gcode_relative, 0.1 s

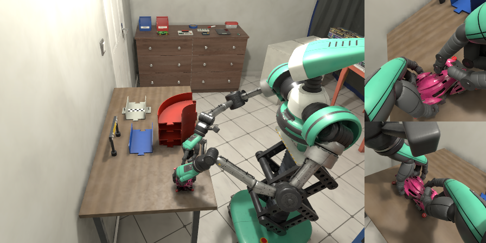R 541 60 894, -8 36 -93, 91 41 8, 0, tips 33 78 95, 28 110 122, 5 41 64, -10 37 59, -22 37 55. L 591 142 864, -1 -13 -99, -100 2 0, 46, tips 15 -5 124, 15 -87 125, 6 -45 63, -10 -43 56, -22 -42 51. Base. Camera 669 899 1763, -7 -80 -59, -100 7 2

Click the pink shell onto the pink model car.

T1 G91 G1 X2.2 Y-9.8 Z6.7
T2 G91 G1 X0.1 Y-0.1 Z1.0 A0.0 B0.0 C0.0 S30.5
